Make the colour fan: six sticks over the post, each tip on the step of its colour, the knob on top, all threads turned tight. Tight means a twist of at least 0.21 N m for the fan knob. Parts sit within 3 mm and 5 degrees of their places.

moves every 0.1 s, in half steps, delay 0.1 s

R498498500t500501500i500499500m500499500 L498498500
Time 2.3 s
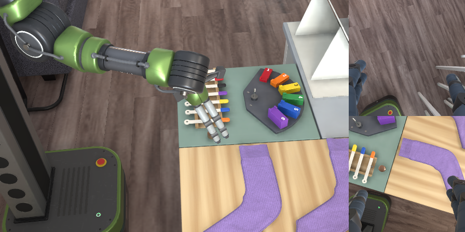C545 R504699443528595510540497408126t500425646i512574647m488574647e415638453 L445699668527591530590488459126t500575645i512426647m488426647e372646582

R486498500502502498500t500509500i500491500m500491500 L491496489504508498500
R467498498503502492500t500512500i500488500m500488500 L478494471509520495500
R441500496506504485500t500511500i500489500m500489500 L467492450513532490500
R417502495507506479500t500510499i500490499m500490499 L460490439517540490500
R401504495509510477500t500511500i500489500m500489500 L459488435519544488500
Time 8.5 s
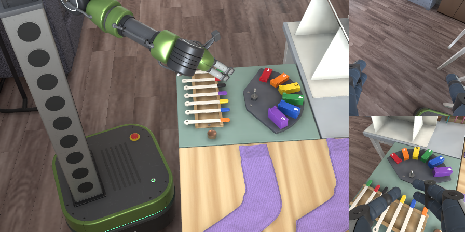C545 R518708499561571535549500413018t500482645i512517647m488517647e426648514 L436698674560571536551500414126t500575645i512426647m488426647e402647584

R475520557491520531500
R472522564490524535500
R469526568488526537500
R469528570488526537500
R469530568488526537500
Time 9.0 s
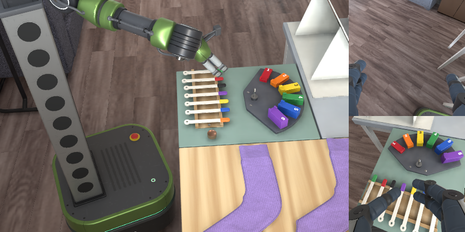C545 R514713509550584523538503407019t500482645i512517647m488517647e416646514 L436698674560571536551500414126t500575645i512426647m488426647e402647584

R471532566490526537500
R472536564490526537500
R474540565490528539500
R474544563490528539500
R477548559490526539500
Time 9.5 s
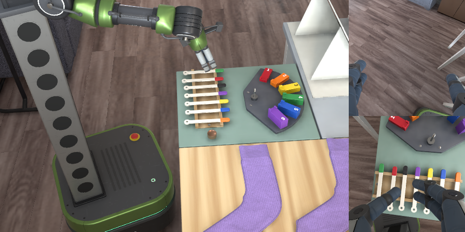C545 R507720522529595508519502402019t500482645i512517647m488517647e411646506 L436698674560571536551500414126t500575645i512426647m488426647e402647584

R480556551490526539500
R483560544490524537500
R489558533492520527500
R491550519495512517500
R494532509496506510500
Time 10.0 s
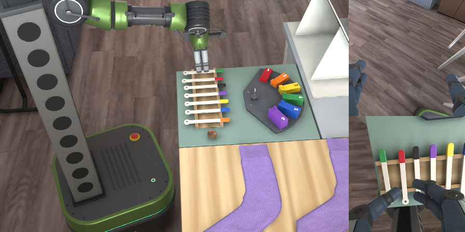C545 R503731532504600498502498400019t500482645i512517647m488517647e421648501 L436698674560571536551500414126t500575645i512426647m488426647e402647584

hold
hold
R498502500
hold
hold
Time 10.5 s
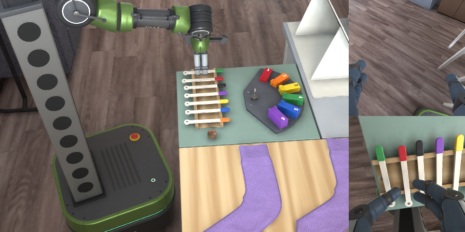C545 R502735533500600496499496400019t500482645i512517647m488517647e424648501 L436698674560571536551500414126t500575645i512426647m488426647e402647584

R506510499
R512520500
R516530501502498500500
R514534500
R508534499
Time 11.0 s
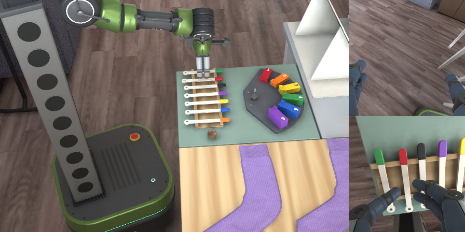C545 R504739533500600496500496400019t500482645i512517647m488517647e426649501 L436698674560571536551500414126t500575645i512426647m488426647e402647584

R504530501
R500522500
hold
hold
hold
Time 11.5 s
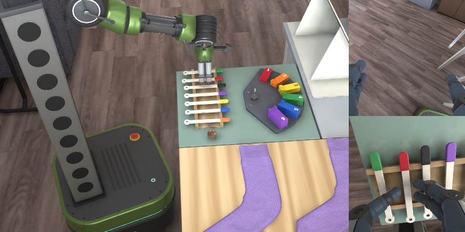C545 R505744533500600497500497400019t500482645i512517647m488517647e430649502 L436698674560571536551500414126t500575645i512426647m488426647e402647584

hold
Rt500504500i500495500m500495500
R500498498
R502498498i500495500m500495500
Rt500504501i500495500m500495500
R502500500t500504501i500495500m500495500
R502498500t500504500i500495500m500495500
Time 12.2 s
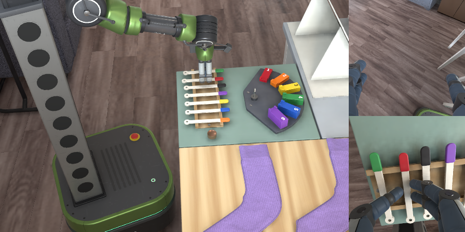C545 R506744533500600497500497400009t500486645i512512647m488512647e430649502 L436698674560571536551500414126t500575645i512426647m488426647e402647584

R502486500t500506500i500494500m500494500
R502472498500498498500t500504498i500497499m500497499
R505452497498484498500t500507497i500495498m500495498
R511440496498470498500t500507497i500495498m500495498
R523438494498460500500t500507498i500495498m500495498
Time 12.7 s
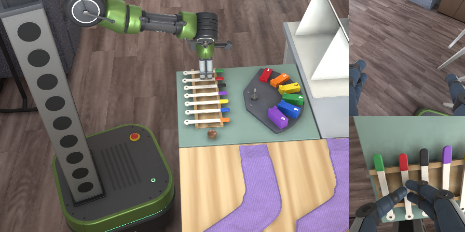C545 R506740533500600497502497400000t500493644i512506646m488506646e429649502 L436698674560571536551500414126t500575645i512426647m488426647e402647584

R540444490498454500500t500506498i500495498m500495498
R555460486498452500500i500495498m500495498
R566474482498452500500t500506497i500494498m500494498
R572486483498452500500t500504498i500496498m500496498
R574494481496452499500t500499500i500499500m500499500
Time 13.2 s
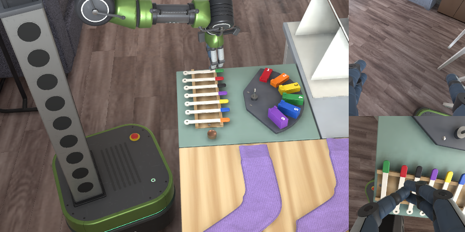C545 R514730531503600496532495405000t500496644i512504646m488504646e437650504 L436698674560571536551500414126t500575645i512426647m488426647e402647584

R574496481496452499500i500499500m500499500
R574498481496452499500i500499500m500499500
R574498481498452500500t500501500i500499500m500499500
R574498481498452500500
R574498481498452498500
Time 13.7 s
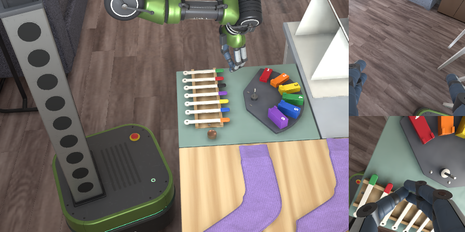C545 R530730527505600495562493421000t500494644i512504646m488504646e456648506 L436698674560571536551500414126t500575645i512426647m488426647e402647584

R574498481498454498500
R572500481498454498500
R568504482498456500500
R555510486498464500500
R538514492498474500500
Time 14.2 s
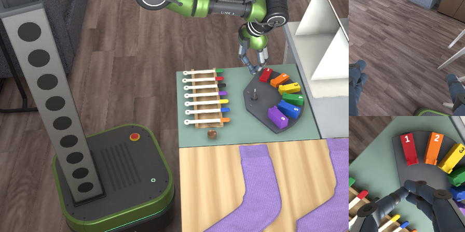C545 R545730524507600496583492445000t500494644i512504646m488504646e475643508 L436698674560571536551500414126t500575645i512426647m488426647e402647584

R519512495498484500500
hold
hold
hold
hold
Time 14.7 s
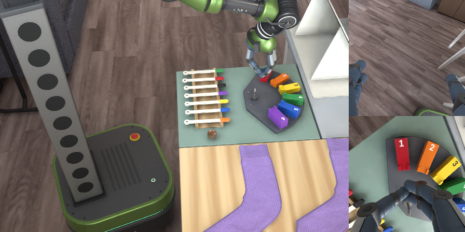C545 R550732522507600496589492456000t500494644i512504646m488504646e484638509 L436698674560571536551500414126t500575645i512426647m488426647e402647584

hold
R477498504500514498500t500501500i500500499m500500499
R454498509502530500500t500495501i500505500m500505500
R431498513502542500500t500489501i500511500m500511500
R423498516502548500500t500487501i500512501m500512501
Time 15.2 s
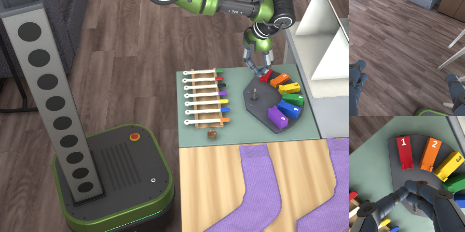C545 R546732523507600496585492448000t500493645i512506646m488506646e480640508 L436698674560571536551500414126t500575645i512426647m488426647e402647584

R418498518504552501500
R418498520504552501500
R418500518504552503500
R418500518504552503500i500501500m500501500
R418500518504552501500
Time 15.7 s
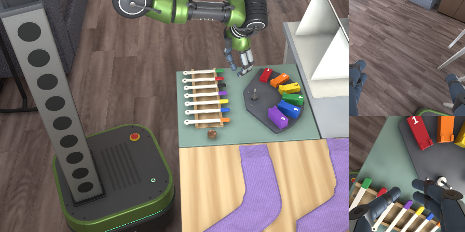C545 R530732527505600495562493422018t500481646i512517647m488517647e459648506 L436698674560571536551500414126t500575645i512426647m488426647e402647584

R418500518502552500500
R418498518502552500500
R418500518504552501500
R421506516504552501500
R425514515504552501500
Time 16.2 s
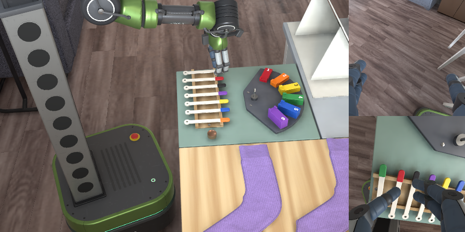C545 R514733531502600495530495405019t500481646i512517647m488517647e439650504 L436698674560571536551500414126t500575645i512426647m488426647e402647584

R440526511502546500500
R456532509502540500500
R475526504502526500500
hold
hold
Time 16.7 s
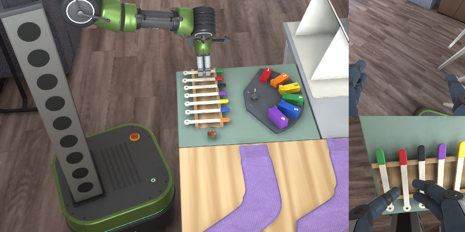C545 R504737533501600496502496400019t500481646i512517647m488517647e426649501 L436698674560571536551500414126t500575645i512426647m488426647e402647584

R498502500
hold
hold
R502516500
R502530502
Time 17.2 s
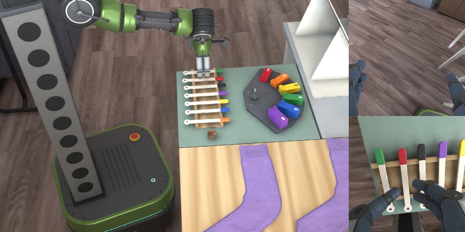C545 R504738533500600497501497400019t500481646i512517647m488517647e426649501 L436698674560571536551500414126t500575645i512426647m488426647e402647584

R502542502
R502540502
R500530500
hold
hold
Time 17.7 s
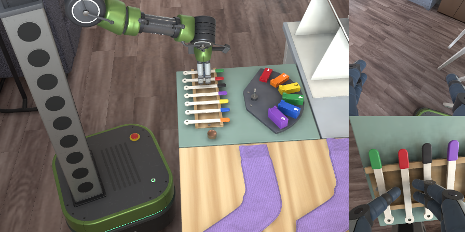C545 R504745533500600497501497400019t500481646i512517647m488517647e429649502 L436698674560571536551500414126t500575645i512426647m488426647e402647584

hold
hold
R500498500t500505500i500494500m500494500
R502498500
Rt500505500
R502500498t500505500i500494500m500494500
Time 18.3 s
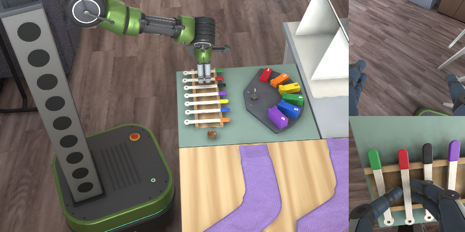C545 R505745533501600497501497400011t500485646i512513647m488513647e430649502 L436698674560571536551500414126t500575645i512426647m488426647e402647584

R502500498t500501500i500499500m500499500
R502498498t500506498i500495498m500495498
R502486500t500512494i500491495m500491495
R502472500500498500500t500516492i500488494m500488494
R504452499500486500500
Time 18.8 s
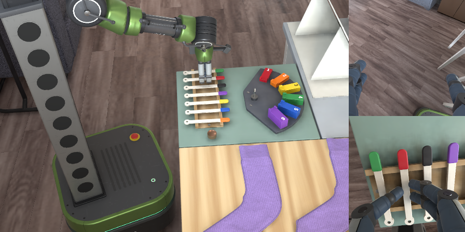C545 R505744533500600497501497400007t500487645i512511647m488511647e430649502 L436698674560571536551500414126t500575645i512426647m488426647e402647584

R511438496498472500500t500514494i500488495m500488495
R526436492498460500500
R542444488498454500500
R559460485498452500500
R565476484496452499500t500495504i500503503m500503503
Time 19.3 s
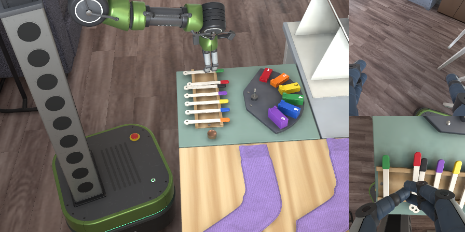C545 R510733532502600496523496403000t500496641i512504644m488504644e431650503 L436698674560571536551500414126t500575645i512426647m488426647e402647584

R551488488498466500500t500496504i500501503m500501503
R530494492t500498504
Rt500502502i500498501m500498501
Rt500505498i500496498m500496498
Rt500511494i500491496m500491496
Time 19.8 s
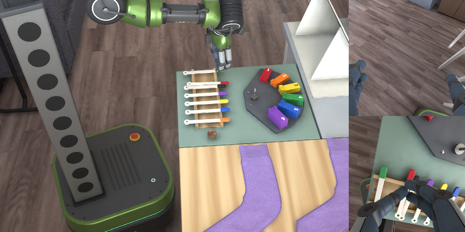C545 R518731530503600496540495409000t500494646i512505647m488505647e442650504 L436698674560571536551500414126t500575645i512426647m488426647e402647584

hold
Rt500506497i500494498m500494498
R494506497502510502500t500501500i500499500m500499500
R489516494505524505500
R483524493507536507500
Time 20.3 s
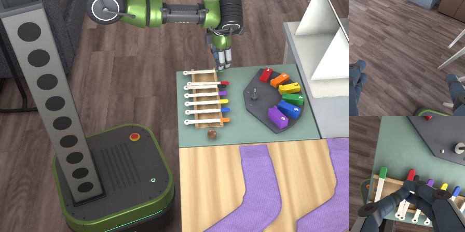C545 R518732530502600496538495408000t500495645i512503646m488503646e442650504 L436698674560571536551500414126t500575645i512426647m488426647e402647584

R479528493509542507500
R481530493509544507500
R483532493509544507500
R487532494507536507500
R492532497
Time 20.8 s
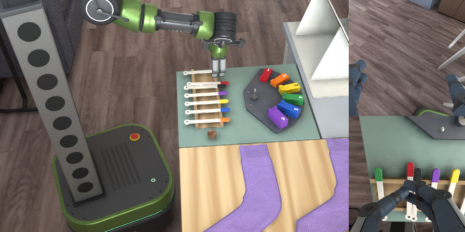C545 R514738529496600502510502401000t500495645i512503646m488503646e439650504 L436698674560571536551500414126t500575645i512426647m488426647e402647584

R496524497
R498514500500504500500
hold
hold
hold
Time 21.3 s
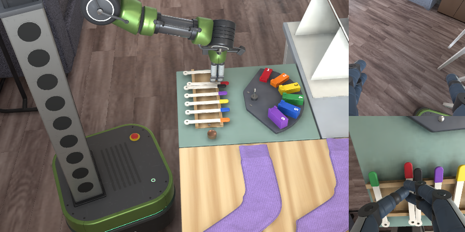C545 R514742529495600503503503400000t500495645i512503646m488503646e439650504 L436698674560571536551500414126t500575645i512426647m488426647e402647584

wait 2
R498500500
hold
R498502500
hold
R498502502
R499502506
R498502510
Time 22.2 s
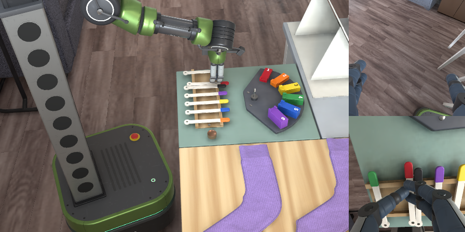C545 R514742529495600503503503400000t500495645i512503646m488503646e439650504 L436698674560571536551500414126t500575645i512426647m488426647e402647584

R498502516
R497502518
R499502520
R499502522
R499502522
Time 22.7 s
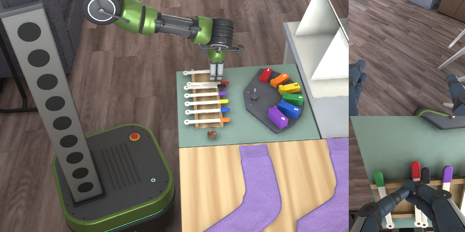C545 R514743532495600503503503400000t500495645i512503646m488503646e440650504 L436698674560571536551500414126t500575645i512426647m488426647e402647584

R498502516
hold
hold
hold
hold
R488478498497500495500
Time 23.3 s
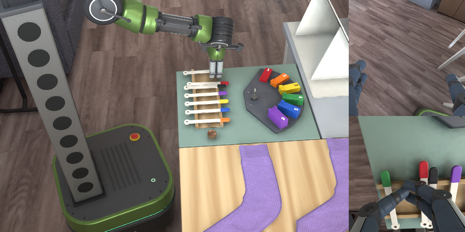C545 R513743535495600503503503400000t500495645i512503646m488503646e440650504 L436698674560571536551500414126t500575645i512426647m488426647e402647584

R479462495491500493500t500499500i500501500m500501500
R467462493489500490500t500493500i500508500m500508500
R465474492489500492500t500488500i500513500m500513500
R473486494493500495500t500488501i500513501m500513501
hold
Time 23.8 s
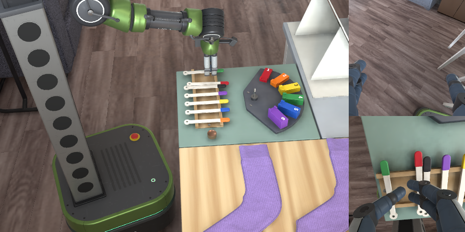C545 R509738534499600498503498400007t500487645i512511646m488511646e432650503 L436698674560571536551500414126t500575645i512426647m488426647e402647584

R494498499i500504500m500504500
hold
hold
hold
R510502489504500503500t500506500i500496500m500496500
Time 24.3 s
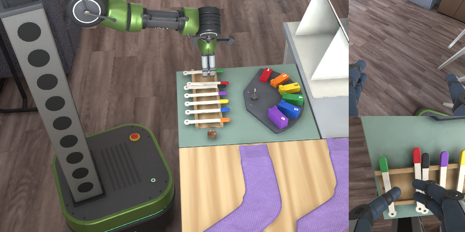C545 R508738534500600497503497400018t500482646i512517646m488517646e430649502 L436698674560571536551500414126t500575645i512426647m488426647e402647584

R521504481507500505500
R531508472511500508500i500496500m500496500
R533510471511500508500t500506499i500496500m500496500
R528516478t500506499i500496500m500496500
R517520484506500503500t500505500i500496500m500496500
